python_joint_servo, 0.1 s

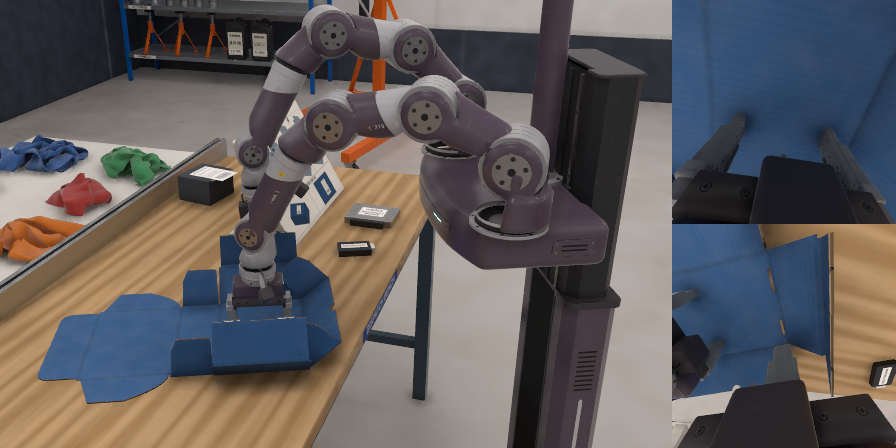R joints -7 43 23 87 2 34 7, 452 -135 124, -12 1 -99, -3 -100 0, 0. L joints -23 62 27 63 0 28 -68, 478 11 15, 0 0 -100, -100 2 0, 93. Torso joints 793. Base. Camera 466 1298 821, -10 -91 -41, -99 11 -1
right.servo_j([-0.124, 0.743, 0.397, 1.517, 0.039, 0.601, 0.118])
right.gripper.move(0.000)
left.servo_j([-0.402, 1.074, 0.477, 1.105, -0.001, 0.486, -1.186])
left.gripper.move(0.093)
torso.move(0.793)
base.move(0.000, 0.000, 0.000)

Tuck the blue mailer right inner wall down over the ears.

right.servo_j([-0.114, 0.827, 0.334, 1.377, 0.012, 0.650, 0.132])
left.servo_j([-0.403, 1.106, 0.481, 1.089, -0.004, 0.473, -1.192])
left.gripper.move(0.094)
torso.move(0.792)
